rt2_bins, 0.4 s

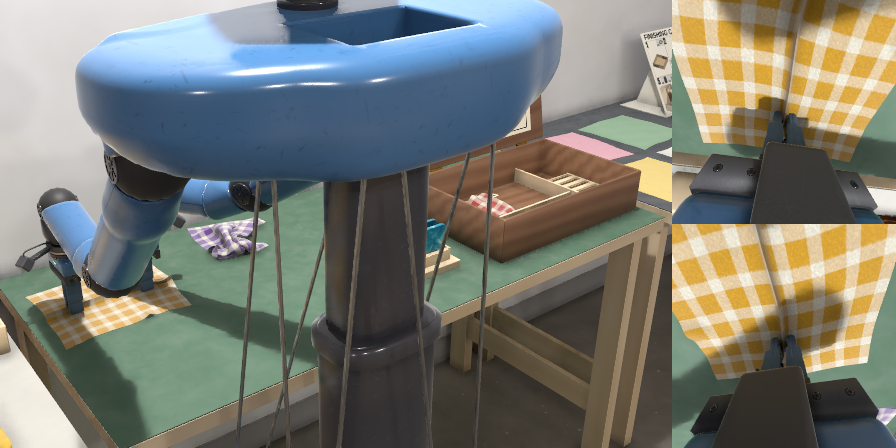R 643 26 813, 0 0 -100, 100 -1 0, 11. L 642 182 813, 0 0 -100, -100 1 0, 8. Base. Camera -866 615 1678, 73 -54 -42, -60 -80 -1

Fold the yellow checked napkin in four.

0 127 128 128 129 129 128 248 126 128 128 128 127 128 255 128 128 128
